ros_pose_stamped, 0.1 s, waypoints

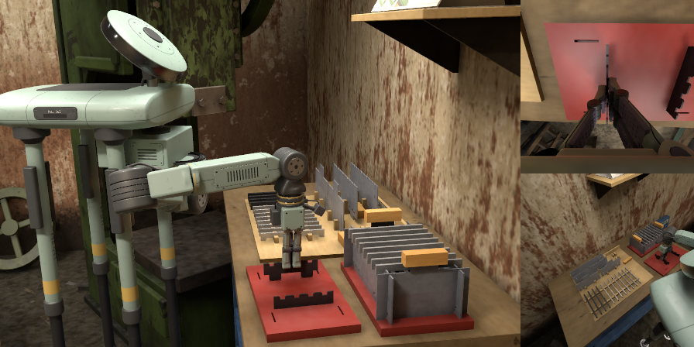R 555 -161 70, 0 0 -100, 37 -93 0, 2. Base. Camera 775 -1408 630, -22 94 -26, 98 22 -3
pose: {position: {x: 0.5548, y: -0.1615, z: 0.0701}, orientation: {x: -0.982, y: -0.187, z: 0.001, w: 0.002}}
gripper: {position: 0.0024}
base: {forward: 0.0000, left: 0.0000, turn_left: 0.000}

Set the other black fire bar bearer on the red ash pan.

pose: {position: {x: 0.5547, y: -0.1616, z: 0.0613}, orientation: {x: -0.982, y: -0.189, z: -0.001, w: 0.001}}
gripper: {position: 0.0000}
base: {forward: -0.0002, left: -0.0002, turn_left: 0.000}
